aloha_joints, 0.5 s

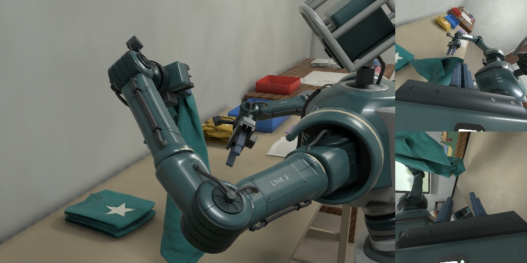R joints 60 67 -71 113 -38 55 -15, 373 -122 186, -12 92 -37, 49 -27 -83, 40. L joints 80 73 -47 106 151 -76 -20, 368 200 442, -2 -94 -35, -90 -13 40, 4. Torso joints 356. Base. Camera -92 1110 676, 40 -86 -30, -90 -43 0
[1.403, 1.272, -0.815, 1.857, 2.639, -1.326, -0.352, 0.03, 1.044, 1.177, -1.237, 1.974, -0.661, 0.955, -0.268, 0.36, 0.356, 0.000, 0.000, 0.000]

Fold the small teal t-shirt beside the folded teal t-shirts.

[1.403, 1.271, -0.814, 1.856, 2.639, -1.326, -0.353, 0.01, 1.109, 1.064, -1.282, 1.854, -0.538, 1.009, -0.067, 0.36, 0.355, 0.000, 0.000, 0.000]
